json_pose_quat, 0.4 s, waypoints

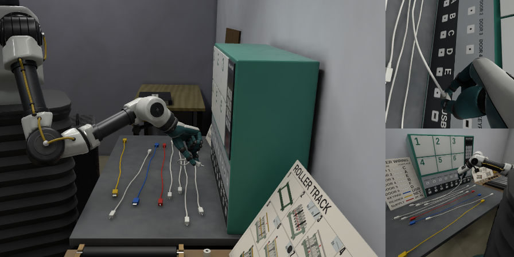R 475 -380 946, 29 -45 -85, 82 58 -2, 0, tips 14 37 125, 15 59 126, 6 45 62, -10 43 56, -22 42 51. Base. Camera -18 -1398 1386, 41 87 -28, 91 -42 2
{"arm": {"position": [0.475, -0.380, 0.946], "rotation": [0.242, 0.440, 0.854, -0.137], "gripper": 0.000, "thumb": [0.014, 0.037, 0.125], "index": [0.015, 0.059, 0.126], "middle": [0.006, 0.045, 0.062], "ring": [-0.010, 0.043, 0.056], "little": [-0.022, 0.042, 0.051]}, "base": [0.000, 0.000, 0.000]}

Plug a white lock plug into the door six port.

{"arm": {"position": [0.464, -0.391, 0.969], "rotation": [0.296, 0.304, 0.899, -0.106], "thumb": [0.017, 0.060, 0.116], "index": [0.019, 0.036, 0.117], "ring": [-0.011, 0.043, 0.055], "little": [-0.021, 0.042, 0.051]}}
